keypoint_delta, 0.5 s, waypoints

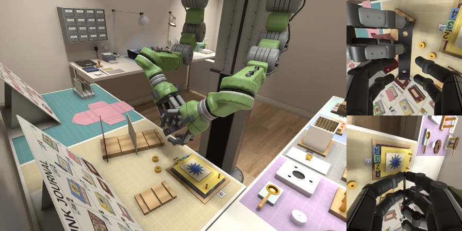R 37 348 567, 48 70 -53, 59 -70 -39, 0, tips 18 -6 147, 18 8 147, -18 7 147, -18 -7 146. L 10 345 513, -58 70 41, 50 70 -51, 35, tips 18 26 147, 18 -25 146, -18 -26 146, -18 26 146. Base. Camera 518, 2 49 87, 100 -5 0

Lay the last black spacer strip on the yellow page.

R501500501t500515493i500479490m500481491r500518491 L499502501495492506505506496t500495500i500505500m500505500r500496500 B500500500
